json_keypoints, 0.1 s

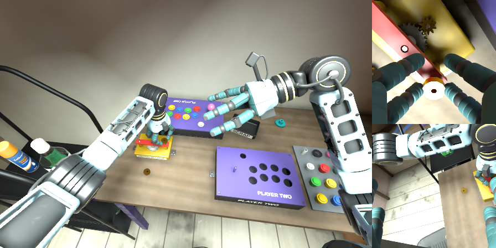R 403 -110 380, 7 89 -45, 85 -29 -44, 112, tips 19 -66 131, 19 66 131, -19 66 131, -19 -66 131. L 555 40 92, 0 0 -100, 59 -81 0, 19, tips 19 18 131, 19 -17 131, -19 -18 131, -19 19 131. Base. Head -7 50. Camera 130 -11 681, 63 -8 -77, -12 -99 0
{"right": {"points": [395.0, -216.7, 434.3, 347.2, -91.1, 408.7, 459.3, -129.2, 351.0], "thumb": [18.6, -65.8, 131.2], "index": [18.6, 65.7, 131.2], "middle": [-18.6, 65.7, 131.2], "ring": [-18.6, -65.7, 131.2]}, "left": {"points": [554.5, 39.8, 212.2, 565.8, 24.1, 92.2, 543.2, 55.3, 92.1], "thumb": [18.6, 17.5, 130.7], "index": [18.6, -17.3, 131.0], "middle": [-18.6, -18.4, 131.1], "ring": [-18.6, 18.5, 131.3]}, "base": [0.0, 0.0, 0.000], "head": [-0.120, 0.879]}

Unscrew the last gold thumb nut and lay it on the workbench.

{"right": {"points": [395.1, -216.9, 434.4, 347.3, -91.2, 408.6, 459.4, -129.5, 351.0]}, "left": {"points": [553.9, 39.3, 216.4, 566.2, 24.6, 96.3, 541.7, 55.3, 96.5], "thumb": [18.6, 17.9, 130.8], "index": [18.6, -17.3, 130.5], "middle": [-18.6, -7.5, 127.4], "ring": [-18.6, 7.7, 127.5]}, "base": [0.0, -0.2, 0.000]}
